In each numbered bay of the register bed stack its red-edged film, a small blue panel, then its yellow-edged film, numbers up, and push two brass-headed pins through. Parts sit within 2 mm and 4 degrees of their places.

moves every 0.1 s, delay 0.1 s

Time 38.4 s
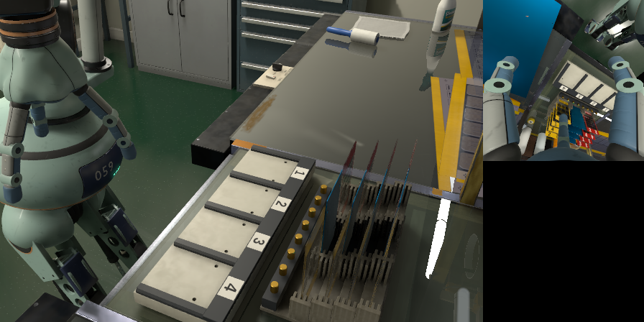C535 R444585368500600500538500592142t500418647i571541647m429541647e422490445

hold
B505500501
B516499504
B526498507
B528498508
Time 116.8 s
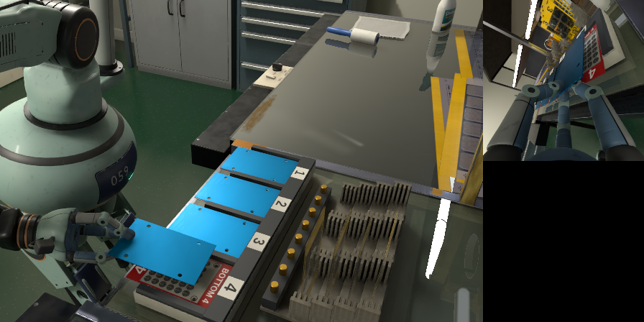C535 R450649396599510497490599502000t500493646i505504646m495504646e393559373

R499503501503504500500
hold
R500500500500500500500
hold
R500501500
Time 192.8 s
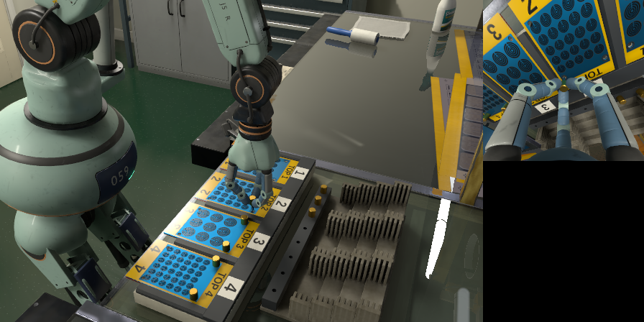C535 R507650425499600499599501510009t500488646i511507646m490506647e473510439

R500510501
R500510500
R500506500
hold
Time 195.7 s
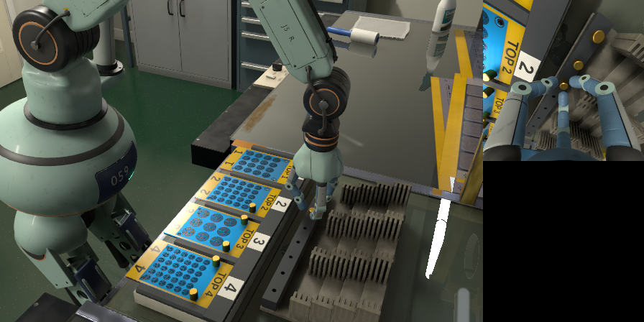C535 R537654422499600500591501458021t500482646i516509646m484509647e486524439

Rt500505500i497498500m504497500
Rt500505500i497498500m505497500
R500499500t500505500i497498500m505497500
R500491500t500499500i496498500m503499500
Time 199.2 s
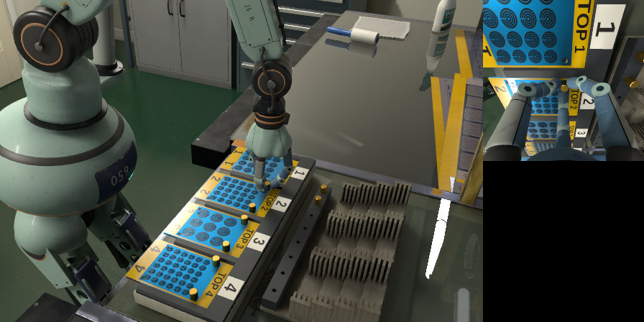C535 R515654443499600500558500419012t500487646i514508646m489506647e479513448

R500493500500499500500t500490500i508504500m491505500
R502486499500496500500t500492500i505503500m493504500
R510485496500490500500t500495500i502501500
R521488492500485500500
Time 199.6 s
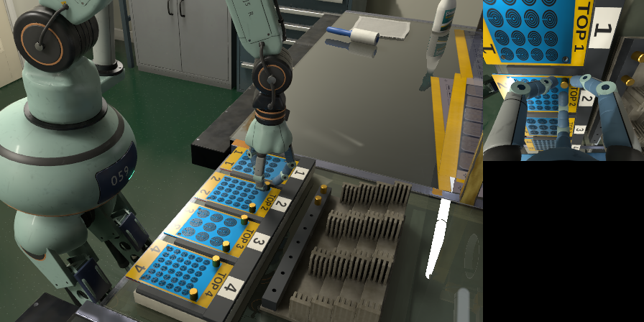C535 R515650443499600499562500422028t500478646i520511646m482510647e476510449

R535493486500482500500
R545497482500480500500
R543501483500481500500
R537503485500482499500
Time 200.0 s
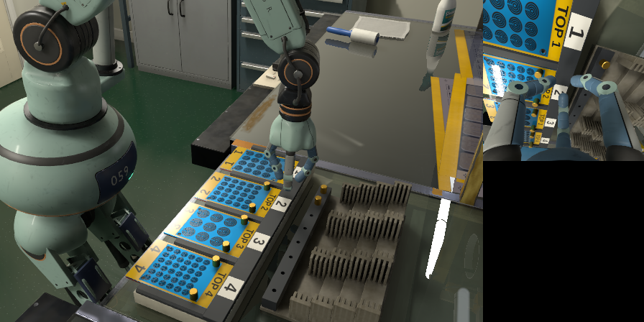C535 R531647436499600500581501442029t500478646i519511646m480511647e482516446

R526503489500486499500
R516503494500490499500
R507502498500494499500
hold
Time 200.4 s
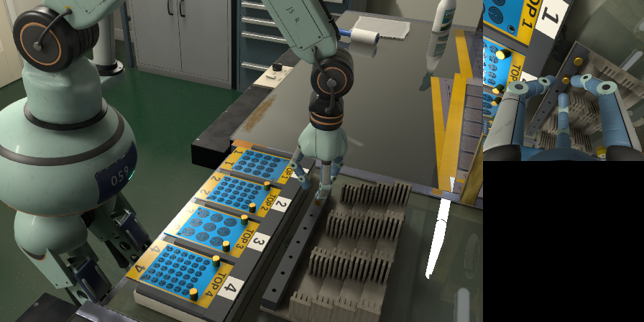C535 R541648432499600500591500458029t500478646i519511646m480511647e485521445

hold
R500510500t500504500i497498500m504498500
R500518499
R500517499t500504500m504498500
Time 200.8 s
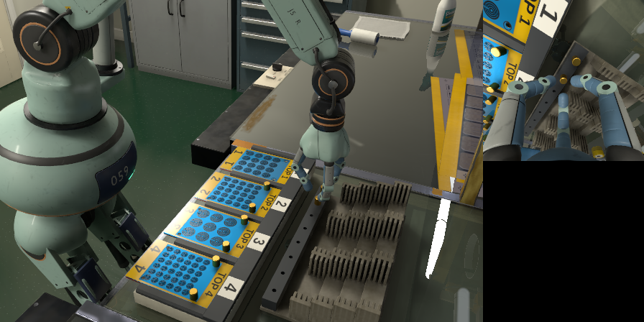C535 R541651432500600500591500459026t500480646i518510646m482510647e487523444

R500510500t500504500i497498500m504497500
Rt500504500i497498500m504498500
Rt500504500i497498500m504498500
Rt500504500i496498500m505498500
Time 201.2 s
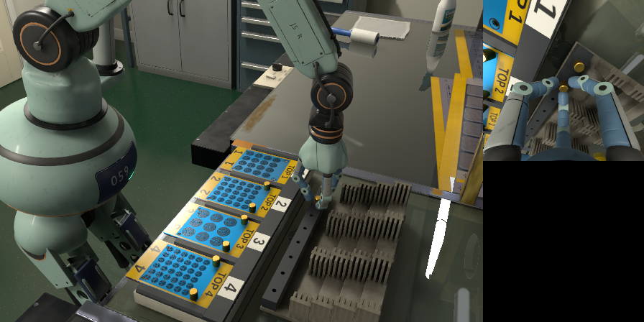C535 R541655432500600500591500459015t500485646i514508646m487508647e488525444

R500499500t500504500m505497500
R500491500t500504500i496498500
R499483501t500502499i497499499m504498498
R496479503500495500500t500505497i492496496m508495495
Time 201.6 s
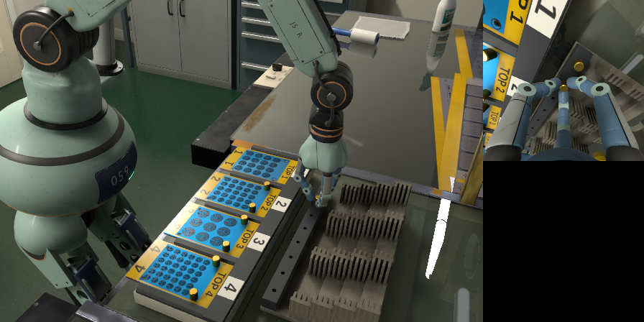C535 R541652432500600500591500459011t500487647i513507647m489507648e487522444

R491479508500488501500t500509494i488493492m513492491
R479482519500483501500
R467488530500480500500
R461494535500479500500m511494493
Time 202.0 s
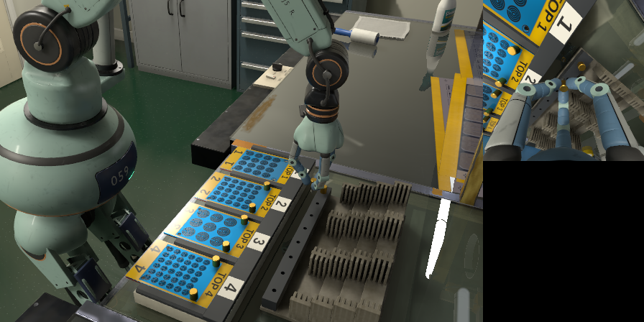C535 R534644438500600500597500477009t500488646i512506646m490506646e479513449

R463499533500480500500i490494494
R472503525500483500500
R482505516500487501500
R491506508500493501500
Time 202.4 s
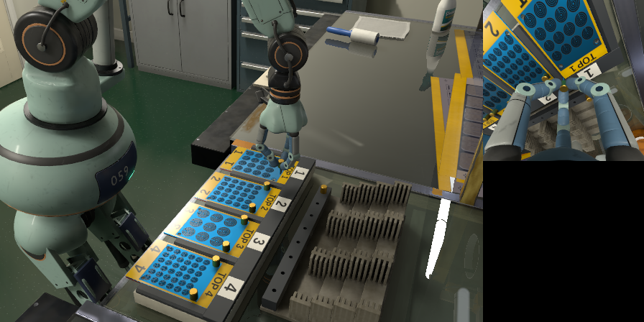C535 R520645451500600499600500507009t500488646i512506646m490506646e475508454

R498506503
R500504500
R500501499501500500500
hold
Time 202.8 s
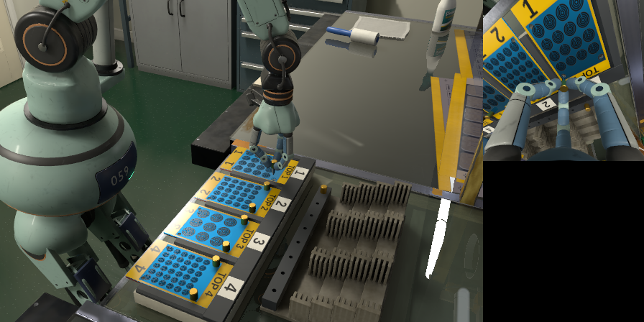C535 R519646452500600499600500509009t500488646i512506646m490506646e476509454

R500500500
hold
R501503499
R501506498500500499500
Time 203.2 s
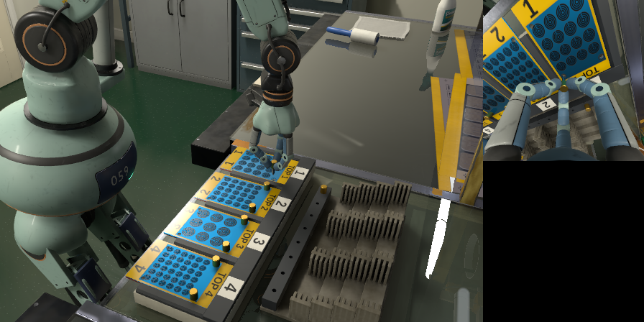C535 R519646452500600500600500509009t500488646i512506646m490506646e476509454

R501508499
R500508500
R500509500
R500510500
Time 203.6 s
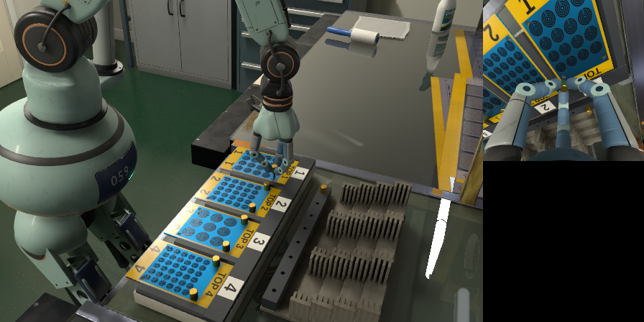C535 R519650451501600500600499509009t500488646i512506646m490506646e478511453

R500510501
R500509501
R500506500
hold
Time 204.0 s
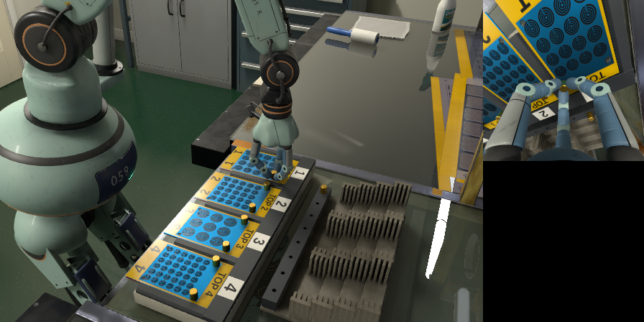C535 R519654452501600500600499509009t500488646i512506646m490506646e481514453

hold
Rt500506498i492495496m508495496
R500499500t500502500i497498499m503498499
Rt500499500i501501500m499501500
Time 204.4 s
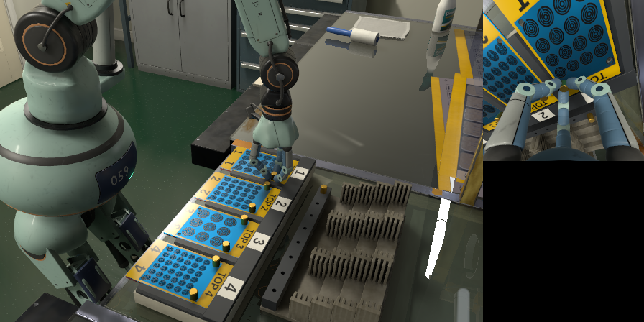C535 R519654452501600500600499509010t500488646i512507646m490506647e481514453

R500498500t500497500i503502500m497502500
R500493500500501500500t500495499i504502499m496502499
R502487499500504500500t500491500i507504500m492504500
R510485496500509500500t500493500i505503500
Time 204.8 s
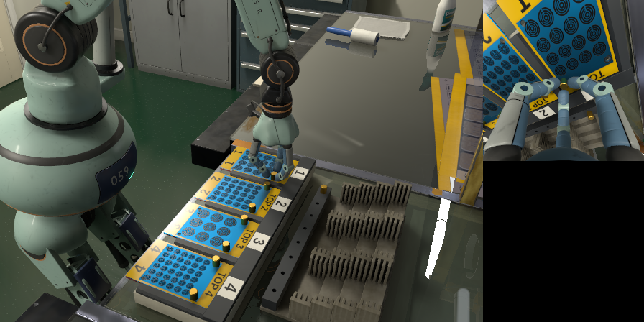C535 R520651451501600500600499506019t500482646i516509646m486508646e479512453

R520488492500515501500t500496501i503502501
R534492487500518501500m498501500
R544496484500520500500
R542501484500519500500
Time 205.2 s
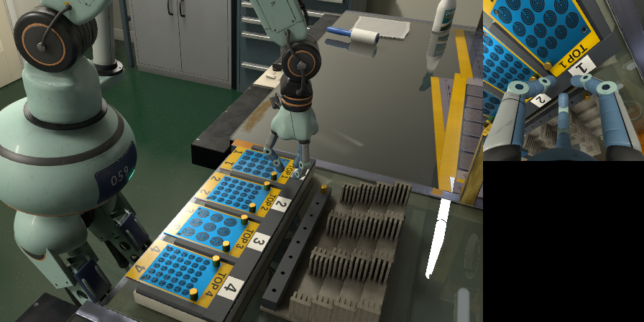C535 R533647446500600500598500481028t500478647i519511646m481511647e482515451

R536503486500517500500
R526504490500514500500
R516504494500510500500
R506502498500505500500
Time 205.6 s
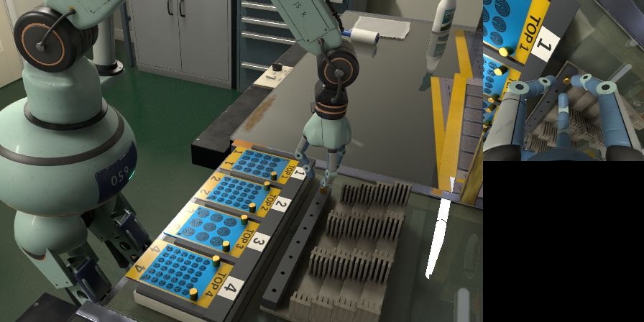C535 R545648442499600500592501460028t500478647i519511646m481511646e488522449

hold
R500500500
hold
R500501500t500505500i496498500m504498500
R500508500499500499500
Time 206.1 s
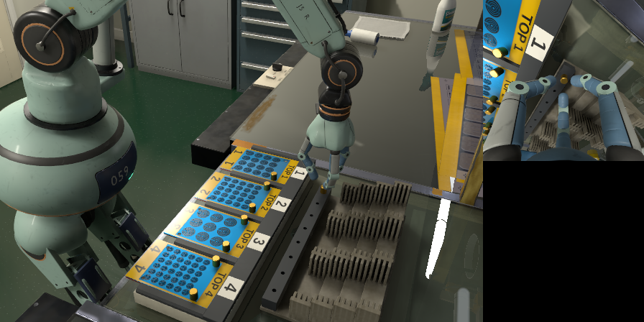C535 R545648442499600500591501459028t500478647i519511646m481511646e488523449

R500516500t500505500i496498500m504498500
R500516500t500505500i496498500m504498500
R501510499t500505500i496498500m504498500
R500504500t500505500i496497500m504498500
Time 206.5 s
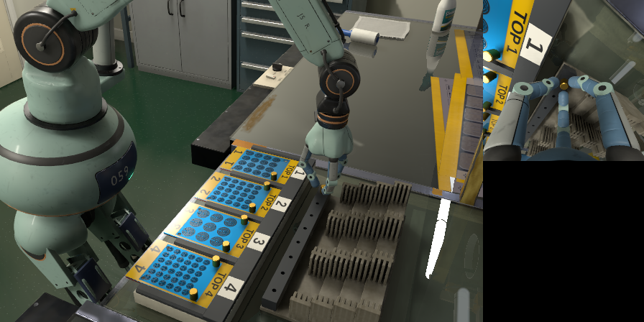C535 R546654442500600499591500459016t500485647i514508647m485508647e490526449

Rt500505500i496497500m504497500
Rt500500499i499500500m504497500
R500499500t500503498i496498498m503498498
R500491500t500507496i492495495m508496495
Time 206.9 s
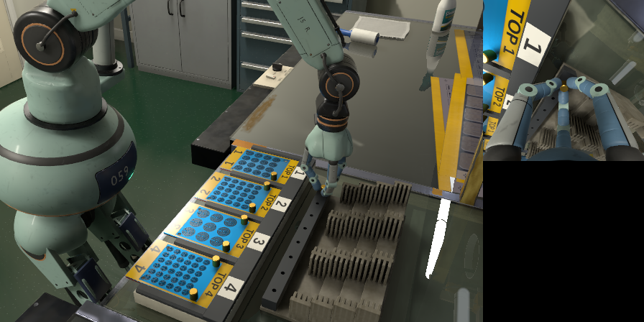C535 R546654442500600499591500459012t500487647i513507647m488507647e490526449

R500482501500501500500t500510495i488493493m510495493
R496478505500506500500t500507497i491494495m508496495
R492479513500513500500
R482483529500518500500
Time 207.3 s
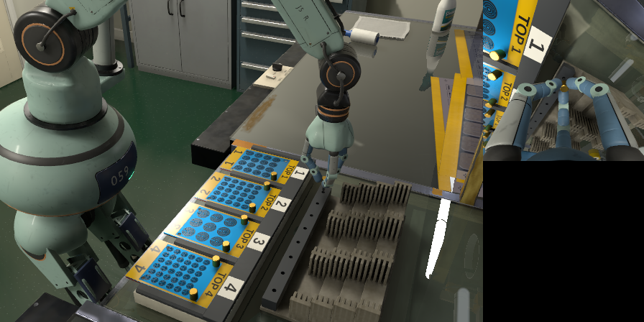C535 R544647443500600499588499453009t500488646i512507646m489507646e486520451

R473489543500520500500
R469495549500521500500
R471500546501520500500t500508497i490494495m509495496
R478503535501517501500t500509496i489493494m510494495
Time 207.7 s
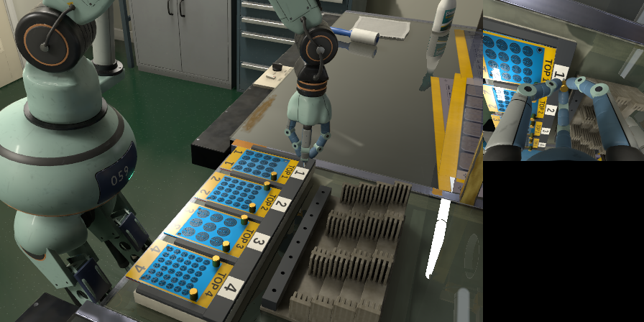C535 R533643461500600499570499429010t500488646i512507646m489507646e479512460

R486504522500513501500i488492493m511494494
R493506511500508500500t500509495
R498506503
R499504500
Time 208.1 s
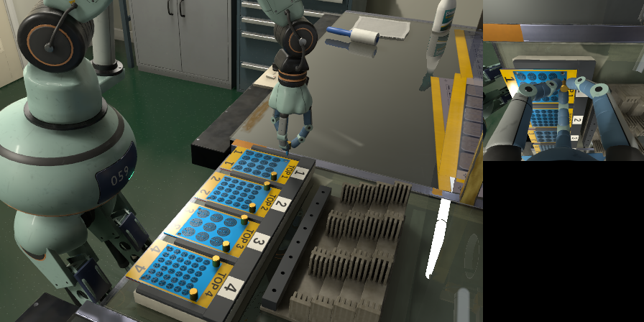C535 R528645470500600498558499419009t500489646i511507646m489507646e479512463

hold
hold
R500503500501500500500
R499506500502500500500
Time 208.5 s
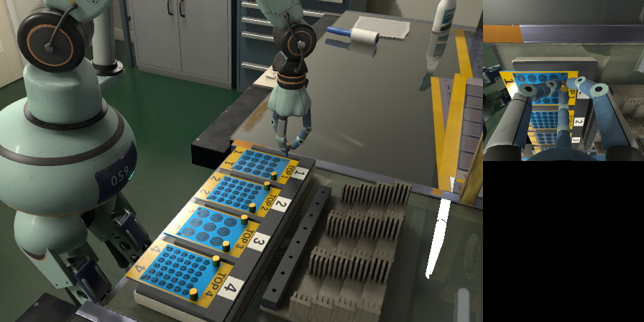C535 R528646470500600499558499419009t500489646i512507646m489507646e480512463

R499508500
R500508500
R500509500
R500510500
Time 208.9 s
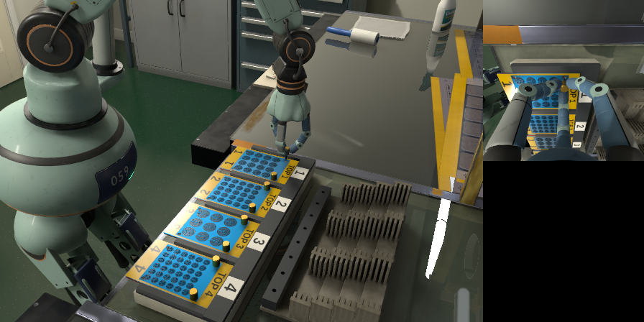C535 R528650470500600500558500419009t500489646i512507646m489507646e482514463

R500510500
R500509501
R500506501
R500502500
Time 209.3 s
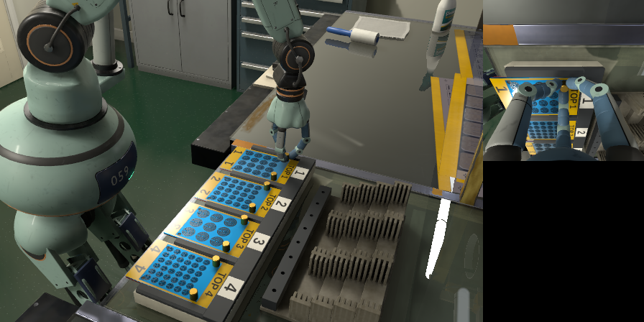C535 R528654470500600500558500419009t500489646i511507646m489507646e484517463

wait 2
R500500500t500506497i491493495m508495496
Rt500502499i497498498m503498498
R500499500t500499500i501501500m499501500
R500498500t500497500i503502500m497502500
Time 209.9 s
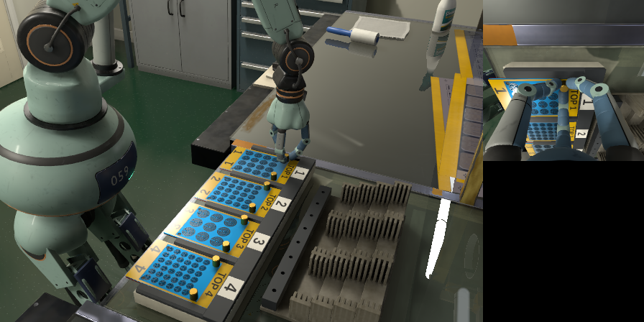C535 R528654470500600500558500419011t500488646i512507647m488507646e484517463

R500491500t500495500i504502500m496503500
R501483500t500482500i515508500m485508500
R502473499t500480500i516509500m484509500
R506464498t500485500i513507500
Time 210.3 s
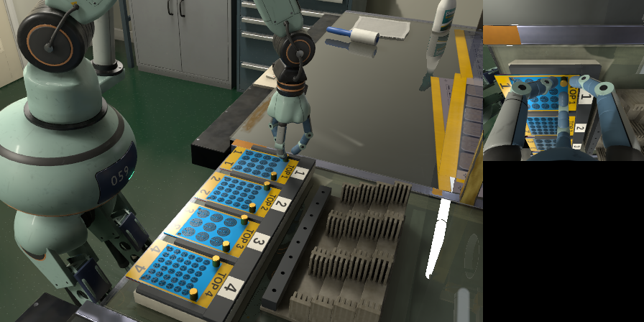C535 R528644470500600500558500419043t500470647i526515647m475514646e480512463

R510459496m493504500
R513459494i502501500
R511467495
R507477497
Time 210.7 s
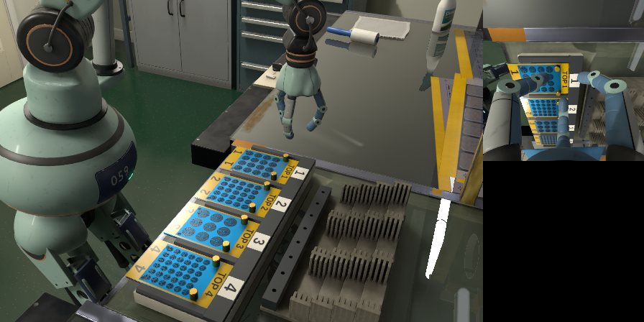C535 R533629468500600500558500419052t500466647i529517647m471517646e472505461

R503489499
hold
R500500500
hold
